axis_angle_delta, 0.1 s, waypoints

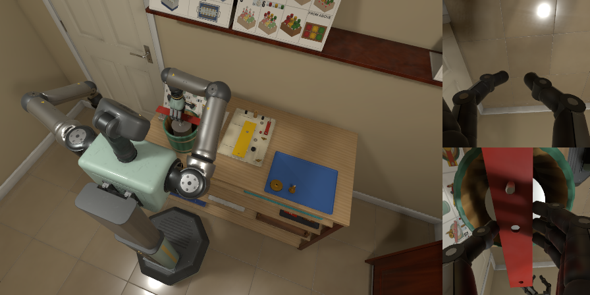R 504 59 264, -2 0 -100, -100 0 2, 39, tips 0 -30 145, 23 27 146, 0 26 147, -23 27 146. L 420 545 52, 1 1 -100, -99 15 -1, 19, tips 0 19 145, 23 -102 129, 0 -17 147, -23 -103 129. Base. Camera -236 -436 1327, 50 17 -85, 36 -93 3

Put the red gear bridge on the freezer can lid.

right position: 0.0 0.0 -0.3; gripper: 2.5; thumb: 0.0 1.5 -0.4; index: 0.0 -0.8 -0.2; middle: 0.0 -1.0 -0.2; ring: 0.0 -0.8 -0.2
left position: 0.0 0.0 0.0; gripper: 1.8; thumb: 0.0 0.0 0.0; index: 0.0 0.0 0.1; middle: 0.0 0.0 0.0; ring: 0.0 -0.1 -0.1
base: 0.0 0.0 0.0
